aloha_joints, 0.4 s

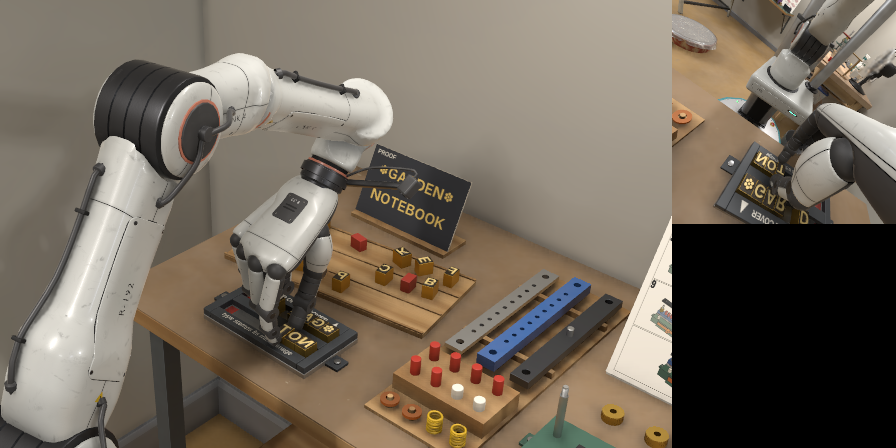R joints -7 29 88 -40 130 142, 495 65 42, -6 1 -100, -100 5 6, 9, tips 20 46 176, 22 90 178, 10 64 89, -15 60 80, -31 60 72. Torso joints 380. Base. Camera -347 -662 870, 68 52 -52, 62 -78 3
[-0.130, 0.499, 1.533, -0.695, 2.269, 2.481, 0.07, 0.020, 0.046, 0.176, 0.022, 0.090, 0.178, 0.010, 0.064, 0.089, -0.015, 0.060, 0.080, -0.031, 0.060, 0.072, 0.380, 0.000, 0.000, 0.000]

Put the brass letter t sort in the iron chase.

[-0.163, 0.512, 1.453, -0.859, 2.381, 2.288, 0.18, 0.022, 0.035, 0.176, 0.022, 0.097, 0.178, 0.009, 0.062, 0.100, -0.014, 0.058, 0.088, -0.031, 0.057, 0.080, 0.380, 0.000, 0.000, 0.000]
